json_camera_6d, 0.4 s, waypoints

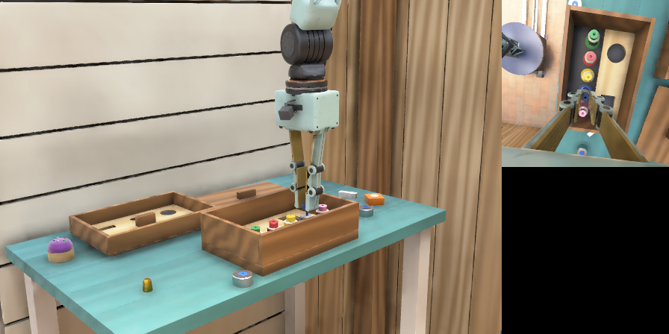R 125 70 1285, 3 97 24, -66 -17 73, 19. Base. Camera 484, -2 -97 -24
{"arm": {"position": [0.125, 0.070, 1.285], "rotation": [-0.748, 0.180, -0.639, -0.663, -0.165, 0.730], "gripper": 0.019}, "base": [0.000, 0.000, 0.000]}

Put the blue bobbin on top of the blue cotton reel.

{"arm": {"position": [0.126, 0.084, 1.289], "rotation": [-0.748, 0.181, -0.638, -0.663, -0.169, 0.729], "gripper": 0.016}, "base": [0.000, 0.000, 0.000]}
